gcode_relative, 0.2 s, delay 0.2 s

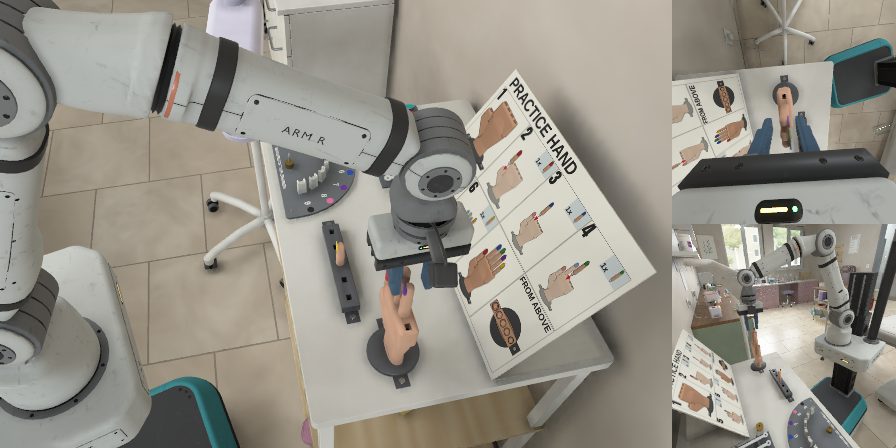R 542 -201 231, 2 -1 -100, -97 25 -2, 32. Camera 286 -492 817, 28 56 -78, 90 -44 1

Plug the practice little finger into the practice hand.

G91 G1 X-0.5 Y36.3 Z-4.0 A0.1 B0.2 C0.0 S32.5
